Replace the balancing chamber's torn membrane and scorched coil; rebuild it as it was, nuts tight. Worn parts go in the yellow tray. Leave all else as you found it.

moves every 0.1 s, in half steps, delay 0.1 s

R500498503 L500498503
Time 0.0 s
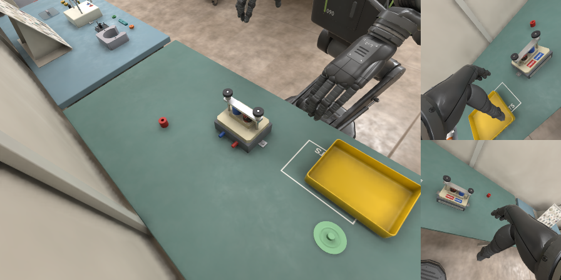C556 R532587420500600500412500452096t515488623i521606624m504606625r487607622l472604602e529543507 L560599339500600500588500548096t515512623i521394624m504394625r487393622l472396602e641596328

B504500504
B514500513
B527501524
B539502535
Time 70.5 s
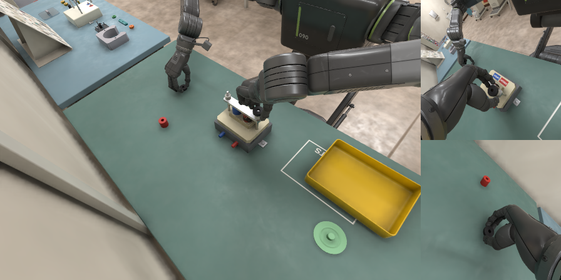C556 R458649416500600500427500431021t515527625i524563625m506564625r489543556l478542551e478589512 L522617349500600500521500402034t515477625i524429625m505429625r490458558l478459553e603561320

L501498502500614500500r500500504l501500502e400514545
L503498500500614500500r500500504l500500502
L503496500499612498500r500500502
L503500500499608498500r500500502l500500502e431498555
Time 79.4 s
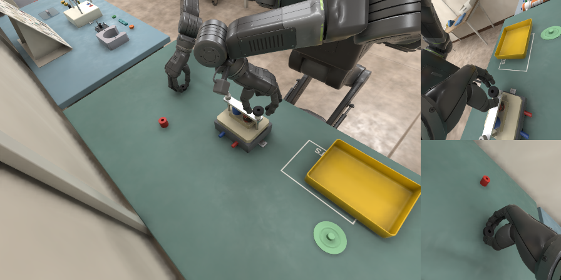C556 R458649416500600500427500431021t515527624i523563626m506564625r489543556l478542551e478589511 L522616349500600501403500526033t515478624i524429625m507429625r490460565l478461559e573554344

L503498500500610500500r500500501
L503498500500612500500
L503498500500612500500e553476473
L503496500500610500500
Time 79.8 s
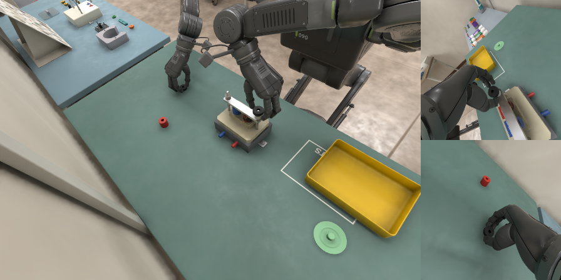C556 R458649416500600500427500431021t514527624i523563625m506564625r489543556l478542551e478589511 L522616349501600500445500583034t515478624i524429625m507429625r490460566l478461559e578549342

L503496500500612500500
L503498500501612502500e577506446
L503498500501610502500
L503498500500612500500
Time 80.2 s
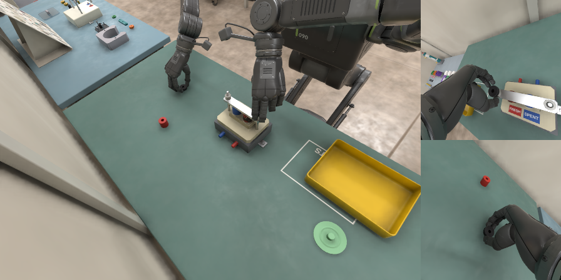C556 R458649416500600500427500431021t514527624i523563625m506564625r489543556l478542551e478589511 L522616349501600500523500597034t515478624i524429625m507429625r490460566l478461559e593548332

L503500500500610500500e586546438
L504498499500608500500
L504498499501602502500
L502498499501576502500
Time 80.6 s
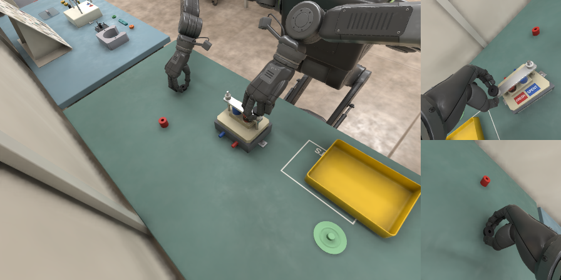C556 R458649416500600500427500431021t514527624i523563625m506564625r489543556l478542551e478589512 L523616349501600499587500550034t515478624i524429625m507429625r490460566l478461559e611556320

L500498497501536502500
hold
hold
hold
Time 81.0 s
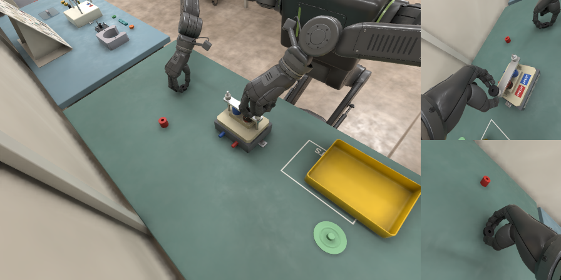C556 R458649416500600500427500431021t514527624i523563625m506564625r489543556l478542551e478589512 L522616349500600499599500517034t515478624i524429625m507429625r490460566l478461559e617563316

Lt500495500i500505500m500505500
hold
L503500500t500495500i500505500m500506500
L503500500500498500500t500496500i500501500m500506500
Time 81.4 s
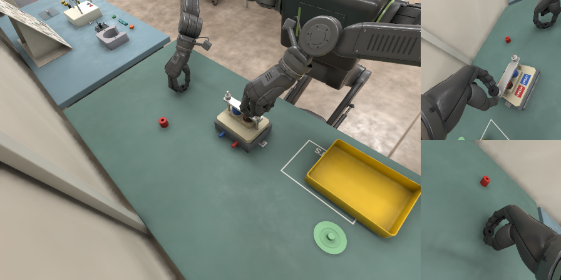C556 R458649416500600500427500431021t514527624i523563625m506564625r489543556l478542551e478589512 L522616349500600500598500518026t515474624i524433626m507433626r490460566l478461559e617563316

L503498500500484500500i499502499m500502499e493484508
L504498502500464500500t501490497i499506498m499504497r500500498l501500498
L504500502500434500500t502484495i499509498m499507496r500500497
L503498500500408500500t502488497i499507499m499507498r500500497l501499497e437448543
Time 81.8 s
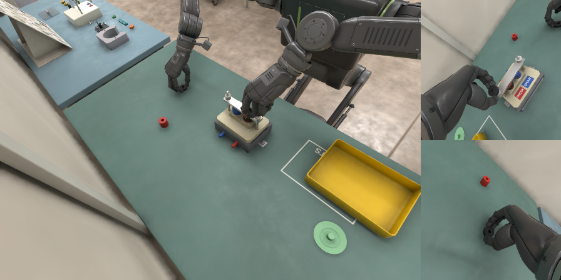C556 R458649416500600500427500431021t514527624i523563625m506564625r489543556l478542551e478589512 L522616349500600500593500536023t514472624i524434625m506434625r490460565l479461558e615560317

L503498500500396500500t503488497i499508498m500507498r500500497
L500498500499394498500t503486496i498509498m500507498r500500497l501500498e412454560
L502498499499394498500t503483495i498510497m500507497r500500497l500500498
L502498499499392498500i498509497r500500497l500500498e413474565
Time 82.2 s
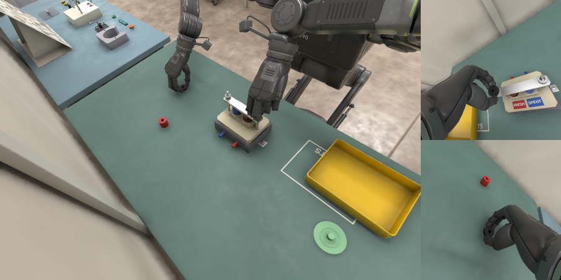C556 R458649416500600500427500431021t514527624i523563625m506564625r489543556l478542551e478589512 L522616349500600500544500590022t514472624i524435625m506436625r490460561l479460556e601550327

L502498499500392500500l500500498
Rt503523493 L502498499500392500500t504482495i499508498m500506498r500499497l500499498
L503498497500392500500
L503498497499394498500e443516538
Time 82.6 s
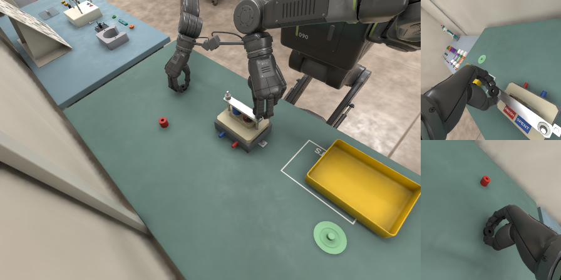C556 R458649416500600500427500431021t515527624i523563625m506564625r489543556l478542551e478589511 L522616349500600500468500595022t513472624i524435625m506436625r490460558l479460553e584548339

L503498497500392500500r500499499l500499498
L503498497500392500500
L503498497502392499500e468530508
L505498496502392499500r499499499
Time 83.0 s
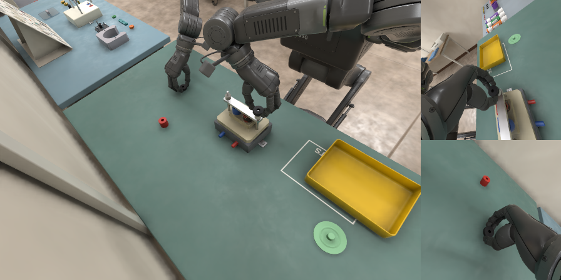C556 R458649416500600500427500431021t515527625i523563625m506564625r489543556l478542551e477589511 L522616349500600499411500545022t513473624i524435625m506436625r490459557l478459551e574552344

L505498496501392502500e491520492
L505498496501392502500
L505498496500394500500
L505498496503392500500
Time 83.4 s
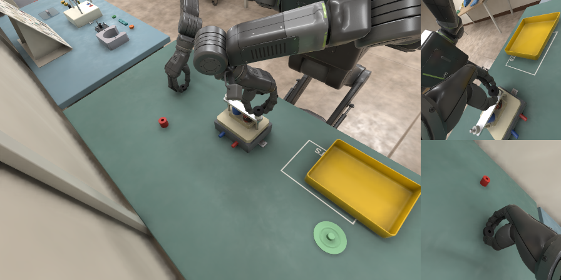C556 R458649416500600500427500431021t515527625i523563625m506564625r489543556l478542551e478589511 L522616349500600500405500469022t513473624i524435625m506436625r490458556l478459551e572556343

L506498498501392502500e549512446
Rt501523493m500489495 L506498498501392502500t506482495r500499499e564514436
L506498498503394500500
L506498498501394502500
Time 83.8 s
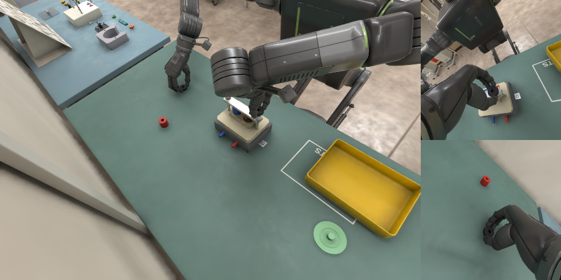C556 R458649416500600500427500431021t515527625i523563625m506564625r489543556l478542551e478589511 L522616349500600499454500411022t513472624i524435625m506435625r490457556l478458551e581558332

L504498499501392502500
L504498499501392502500e596474472
L506498498501392502500e595478478
L506498501500394503500e589474490
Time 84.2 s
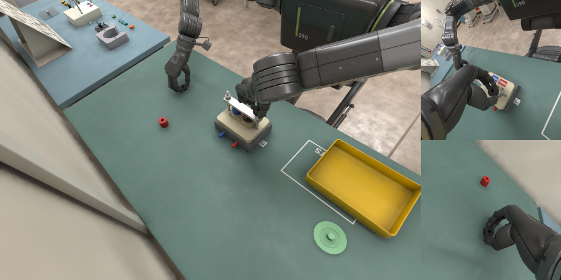C556 R458649416500600500427500431021t515527625i523563625m507564625r489543556l478542551e478589512 L522616349501600500531499405022t514472624i524435625m506435625r490457556l478458551e599554325

L506498501500408503500e573476498
L506498501500428503500e551480503
L504498502503458503500i498510497
L504498502
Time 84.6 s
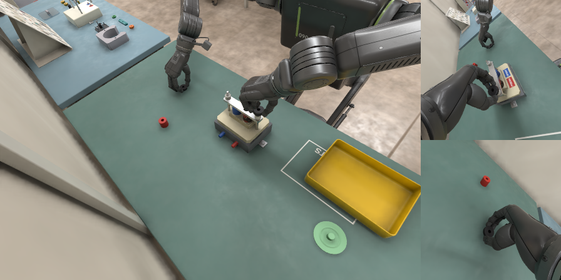C556 R458649416500600500427500431021t515527625i523563625m507564624r489543556l478542551e478589512 L522616349500600500579499439022t514471624i524434625m506435625r490457556l478458551e614549324

hold
hold
L504492502
L504490502
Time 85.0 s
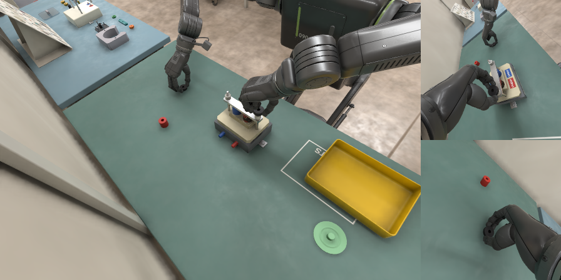C556 R458649416500600500427500431021t515527625i523563625m507564624r489543556l478542551e478589512 L522616349500600500581500442022t514472624i524434625m506435625r490457556l478458551e615548325

L504490502
hold
hold
L503496500
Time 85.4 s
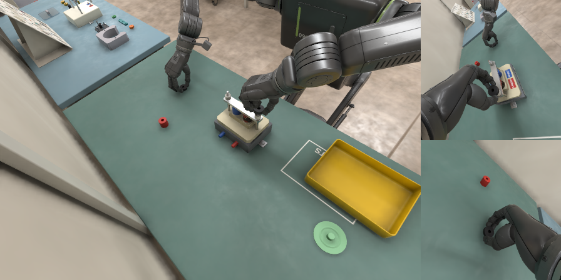C556 R458649416500600500427500431021t515527625i523563625m507564624r489543556l478542551e478589512 L522615349500600500581500441022t515472624i524434625m506435625r490457556l478458551e615548325

Rt500518496i499492498m499492497 L503494500t504482494i498511497m500508497
Rt500506499i500497499m500497499 L503482500t504481494
Rt500499500i500501500m500501500 L503472500i498512496
Rt500499500 L505472496498506501500
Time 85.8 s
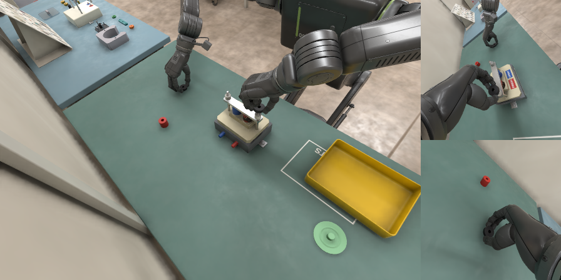C556 R458649416500600500427500431023t515526625i523564626m506564625r489543556l478542551e478589512 L522613349500600500581500441022t516471624i524433626m506436625r490457556l478458551e616547325

R502496499t500498500i499502500m500502500 L505482491500514500500t502484495i499511497m500505498
R502484499t500498500i499502500m500502500 L506494482500532500500t501487496i499509497m500503499
R503468497t500495499i500507500m500506500r500499501l500499501 L508502475500550500500
R509456492t500497499r500498504l500500503 L512508467500570500500t500487496
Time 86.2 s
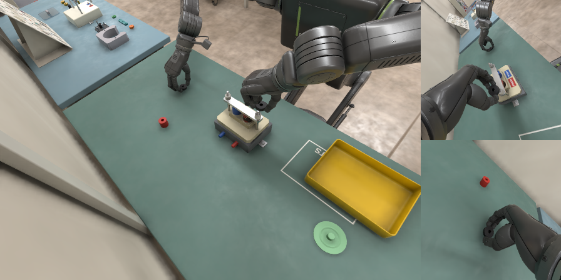C556 R458648416500600500427500431028t515523625i523566626m506567625r489543556l478542551e478589512 L523610347500600500570500429022t517472624i524433625m506436625r490457556l478458551e615550323

R517450483t500499500i501504500r500499504l500499504 L514512460500588500500
R538448464r500499507l501498505 L515518457500602500500t500485495i498510497m500505498
R556444445t500501500e479450442 L515520455500610500500t501483495i498511497m500506498
R567446433r500499505l501500502 L516522453500612500500t502481494i498512497m500507498
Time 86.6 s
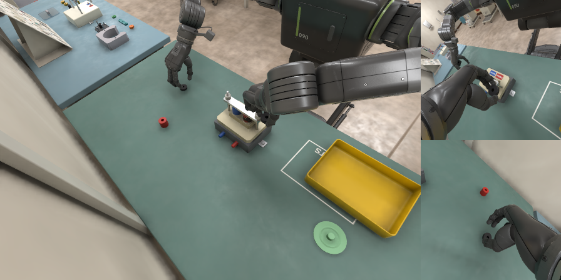C556 R463637410500600499427500431035t515521625i524572626m506572625r490541562l478540556e476585508 L526614338499600500511500401022t515472624i524434625m506435625r490457556l478458551e603562319

R572448430r500500502l501500502 L516522453499610498500e410530529
R568456438 L514518460499598498500e427518533
R559460445r500500501 L513516469499586498500t502481494e443492541
R555464448l500499501 L513516469497582500500e452460552
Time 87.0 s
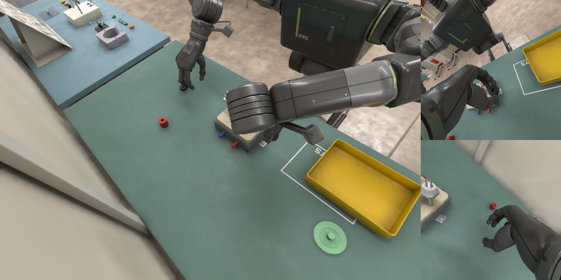C556 R477628396500600500427500431035t515522624i524572626m506572625r490540566l479540558e472573492 L528618329500600502440501420022t515471624i524434625m506436625r490457556l478458551e586569323

R564460439 L514514463497592500500e458452557
R569460432 L516520459497602500500e473470537
R574458425 L515522455500610500500e500480516
R575462427 L516524453498612501500e517480499
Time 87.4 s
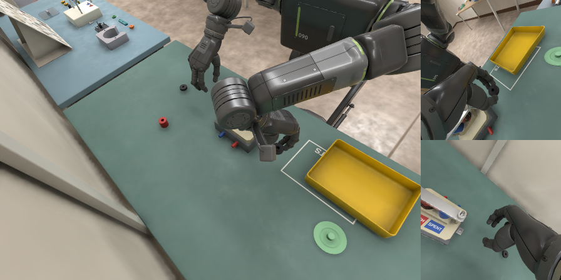C556 R490619383500600500427500431035t515522624i524572626m506572625r490540566l478539559e473563474 L531623321500600501403500477022t515471624i524434625m506436625r490457556l478458551e579561332

R565474437 L516526453498614501500e532478489
R548486454 L515524455498616501500e547474482
R527506476 L515524457498614501500
R511524494 L516526459498614501500t501482494e579496457
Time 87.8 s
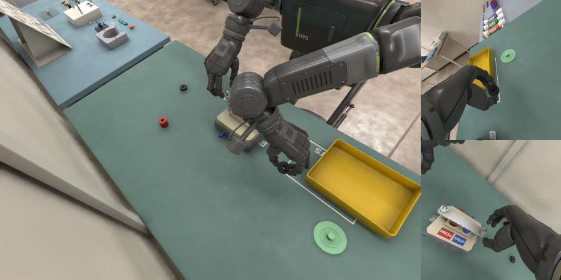C556 R502615371500600500427500431035t515522624i524572626m506572625r490540566l478539559e479556456 L534629311500600501418500557022t515471624i524434625m506436625r490457556l478458551e585557330

R501528502 L513528459500616500500e598524439
R500518500 L513526459500614500500e609538438
R500508500 L513528459500612503500e620552442
L514528460500612503500e626562450
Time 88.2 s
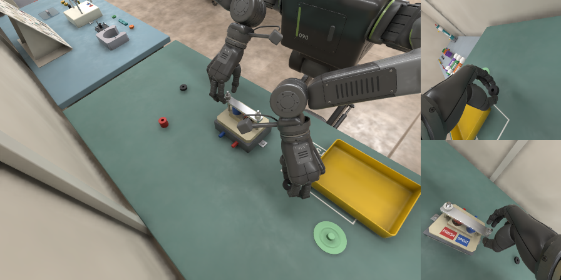C556 R502621370500600500427500431035t515522624i524572626m506572625r490540566l478539559e478558454 L537636300501600500497500600021t514471623i524434625m506435625r490457556l478458551e611562317

L516530462500604503500e615556467
L512528464500594503500e599560477
L509530470500574503500e574560484
L507528474500554503500
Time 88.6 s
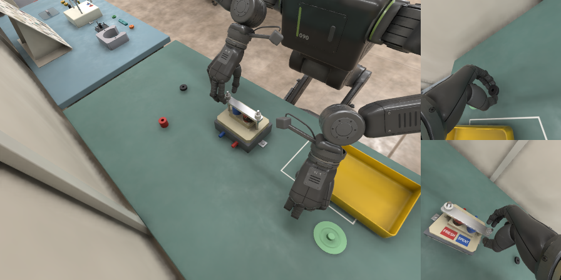C556 R503620370500600500427500431035t515522624i524572626m506572625r490540566l478539559e478558454 L540642293501600500556500583021t514471623i524434625m506435625r490457556l478458551e628572312

L505528483500534503500
L503522495498516501500
R501498504 L503520500500506500500t501485496i499511497m501506497
L500514503t500489497i499509497m501505498
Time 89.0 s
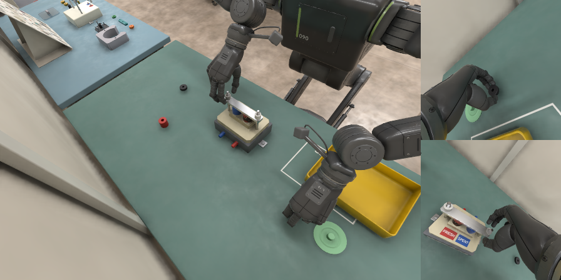C556 R502620370500600500427500431035t515522624i524572626m506572625r490540566l478539559e478558454 L540648290500600500573500569022t514471623i524434625m506435625r490457556l478458551e635579310

L500506503
L500500503t501488497
Lt502487497i498508498m500504498
hold
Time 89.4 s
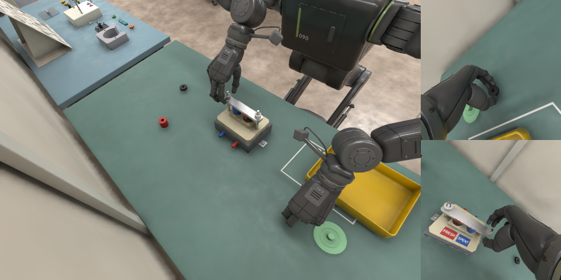C556 R502621370500600500427500431035t515522624i524572626m506572625r490540566l478539559e478558454 L540649290500600500573500569022t513472624i524435625m507435625r490457556l478458551e635579310

hold
hold
L500498503
L498498504
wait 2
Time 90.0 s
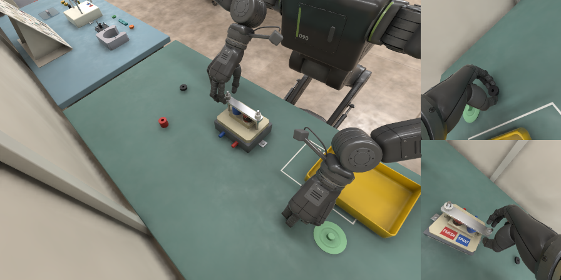C556 R502621370500600500427500431035t515522624i524572626m506572625r490540566l478539559e478558454 L540649290500600500573500569022t513472624i524434625m507435625r490457556l478458551e635579310

hold
Rt500505500i500494499m500496500 Lt501493498i499504499m500502499
Lt500499500i500501500m500501500
Ri500495500m500496500 Lt500501500i500499500m500499500
Rt500504500i500496500m500496500 Lt500501500i500498500m500498500
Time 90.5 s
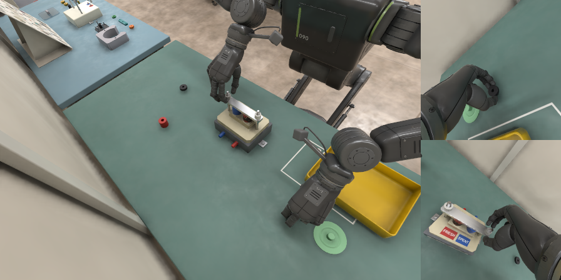C556 R502621370500600500427500431026t515526624i524566625m506568625r490540566l478539559e478558454 L540649290500600500573500569024t513473624i524434625m507434625r490457556l478458551e635579310

Rt500504500i500496500m500496500 Lt500502500i500498500m500497500
Rt500504500i500495500m500496500 Lt500502500i500497500m500497500
R500500503t500504500i500496500m500496500 L500496503t500503500
Rt500504500i500496500m500496500 Lt501502500m500498500r500501502l500501501
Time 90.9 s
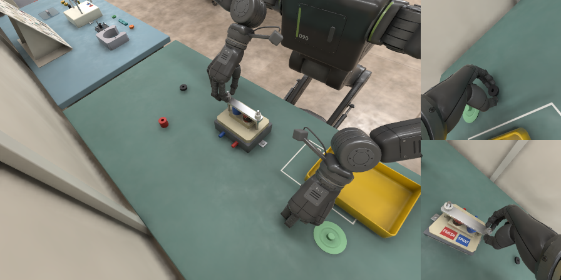C556 R502621370500600500427500431017t515530624i524561625m506564625r490540566l478539559e478558454 L540650290500600500573500569029t513475624i524431625m507431625r490457556l478458551e635579310

Rt500504500i500495500m500496500
Rt500502500m500496500 L500494503t501501500m500498500r500502506l501502505
Ri500499500m500499500 L500482503t501501500i500499500r500501504l501501504
Rt501506498i499499499m500499499r500500499 L500468503
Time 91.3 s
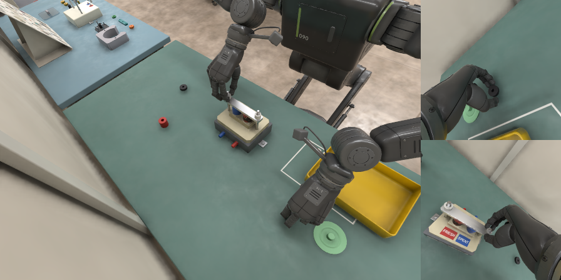C556 R502621370500600500427500431012t515532625i524558626m506560625r490540566l478539559e478558454 L540649290500600500573500569033t514477624i524430625m507429625r490459560l478460554e635579310

Rt501511496i499497498m500497498r500500497l501500497 L498458510r500500502l500500502
R500496503t501512496i499495498m500495498 L495452522
R498486501t501510497r500500497 L486448550r500500502l500500502
R498470501r500500497l501501497 L478444574r500500502
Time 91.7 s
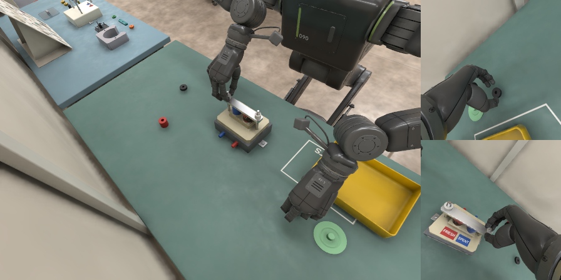C556 R502621370500600500427500431010t515534624i524558625m507560625r490540564l479539557e478558454 L539640293500600500572500569034t515478624i524429625m507429625r490459562l478461556e635577311

R500452503 L473444591r500500502l501500502e469458509
R499446506r500500497 L472446597r500500502e459454513
R488464514r500501497l500500498 L471448601l500500502e454456514
R476494527 L471452601r500501501l500500501e447458517
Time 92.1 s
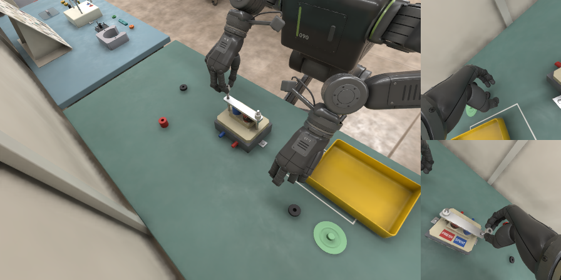C556 R502611371500600500427500431010t515534624i524558625m507560625r490540560l479540554e479554456 L534629312500600500573500569034t515478624i524429625m507429625r490459565l479461559e630568313

R458522544r500501497l500501498 L469452602e447456520
R444542558 L469452602e443454525
R436560567 L470456603e437456530
R436566567r500501499l500501499 L472462599e439458533
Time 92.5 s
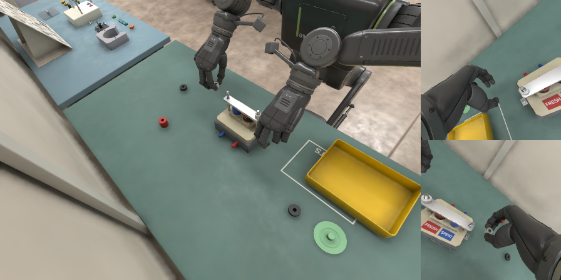C556 R490619382500600500427500431010t515534624i524558625m507560625r490541557l479541552e474562471 L526618336500600500572500569034t515478624i524429625m507429625r490460566l478461559e615557319

R439570564 L477476580
R444574561 L485490558
R449578554r500501499 L494508531
R457580545 L500522510
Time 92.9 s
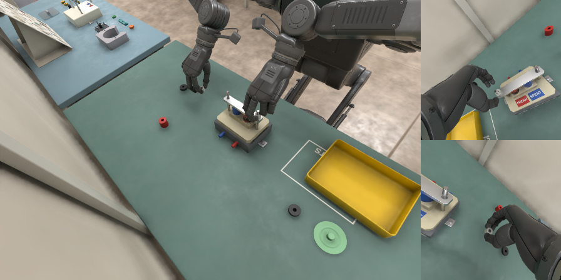C556 R479633394500600500427500431010t515534624i524558625m507560625r490542557l478542551e471572484 L522616349500600500573500569034t515478624i524429625m507429625r490460566l479461559e607552323

R471570531e498538532 L502526499
R487554516e498520510 L502518499
R497534505e498512501 L503508500
R501522502
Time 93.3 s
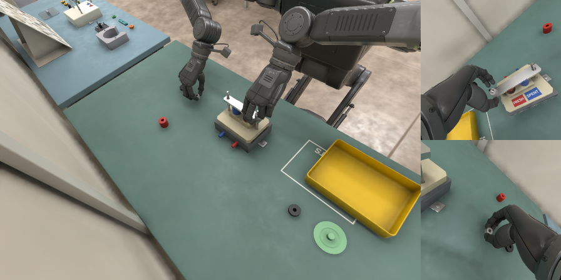C556 R473648399500600500427500431010t515534624i524558625m507560625r490542556l478542551e471580491 L522620349500600500572500569034t515478624i524429625m507429625r490460566l479461559e605553323

hold
R503500500
hold
Rm499494497r499501500
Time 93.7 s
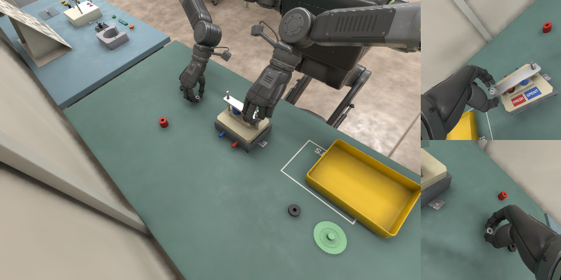C556 R473649399500600500427500431010t515534624i524558625m507560625r490542556l478542551e470582491 L522621350500600500573500569034t515478624i524429625m507429625r490460566l479461559e605554323

hold
hold
L503498497
R503498497 L505498496
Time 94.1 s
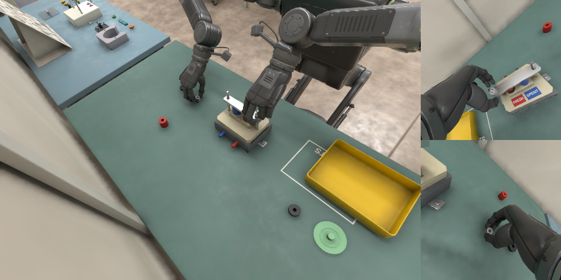C556 R473649399500600500427500431010t515534624i524558625m506560625r490543556l478542551e470582491 L522621349500600500573500569034t515478624i524429625m507429625r490460566l479461559e605554323

hold
hold
hold
Rt500508498i499497499m500497499 Lt500498500i500502500m500502500
Rt500503500i500499500m500499500 Lt500496500i500505500m500504500
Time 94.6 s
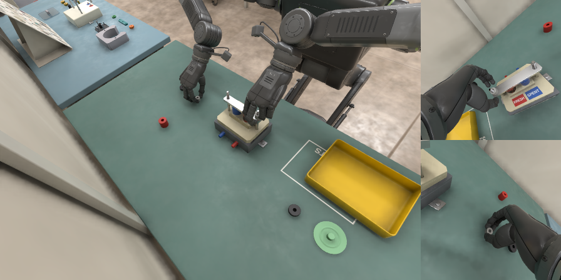C556 R473649399500600500427500431010t515534624i524558625m506559624r490543556l478542551e470582491 L522621349500600500573500569034t515478624i524429625m507429625r490460566l479461559e605554323

Rt500499500i500501500m500501500
Rt500499500i500501500m500501500 Lt500497500i500505500m500504500
Rt500498500i500502500m500502500 Lt500497500i500505500m500504500
Rt500498500i500503500m500502500 Lt500497500i500505500m500504500
